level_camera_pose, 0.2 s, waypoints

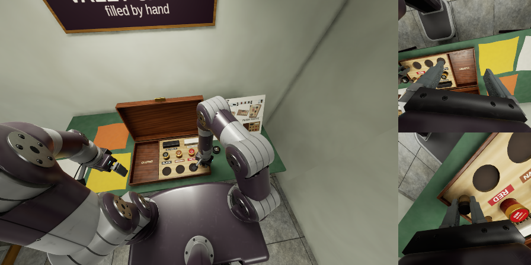R 31 804 317, 0 100 1, -89 -1 45, 27. L -360 546 189, -1 100 1, -98 -1 21, 94. Base. Head -8 55. Camera 1671, 0 82 57, 100 0 0
R508701329500600501411499545027 L410637297499600501402499521094 B500500500 E500500

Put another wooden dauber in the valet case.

R508701329500600501411499545042 B499501500
